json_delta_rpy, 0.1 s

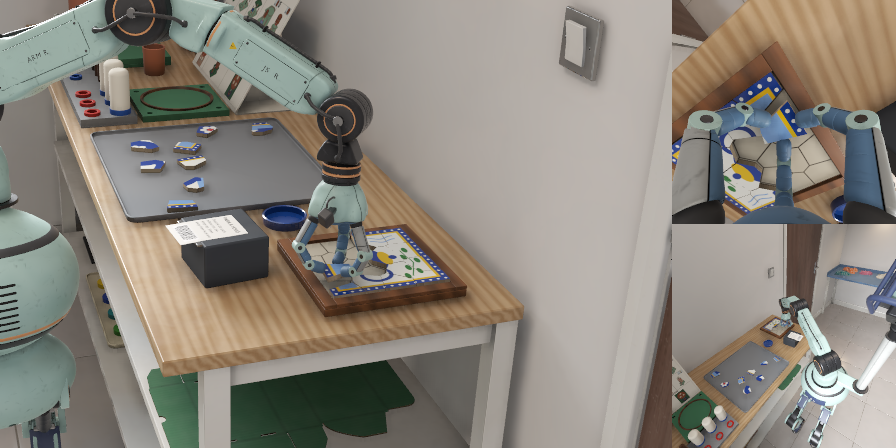R -415 -532 39, -10 7 -99, 89 45 -6, 31, tips 0 -24 133, 20 11 133, -20 12 132. Base. Camera -1803 6 813, 85 -33 -42, -34 -94 4

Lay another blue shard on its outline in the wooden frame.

{"arm": {"position": {"x": -2.1, "y": 0.9, "z": -0.1}, "rotation": {"roll": 0.0, "pitch": -0.3, "yaw": 0.7}, "grip": 0.11}}
